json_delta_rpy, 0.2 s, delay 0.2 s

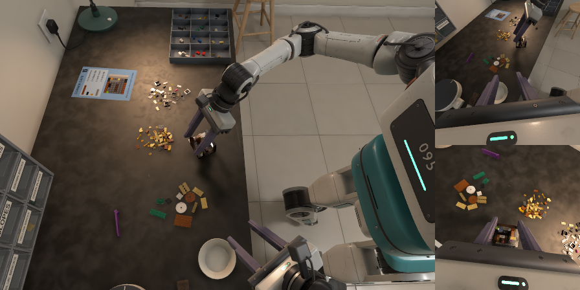R 565 -209 813, 45 23 -86, 46 -89 0, 57. L 445 86 922, 40 -58 -71, -82 -57 0, 50. Camera 532 187 1543, -5 -47 -88, -100 3 4

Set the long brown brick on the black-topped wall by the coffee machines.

{"right": {"position": {"x": -0.9, "y": 0.2, "z": 13.9}}}
